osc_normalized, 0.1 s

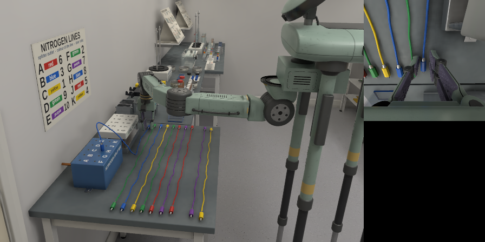R 787 -290 779, 1 -5 -100, 100 0 1, 22. Base. Camera 417 1201 1443, 12 -91 -38, -99 -14 1

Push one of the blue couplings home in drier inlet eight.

[0.000, 0.000, 0.000, 0.000, 0.000, 0.000, 0.99, 0.000, 0.000, 0.000]
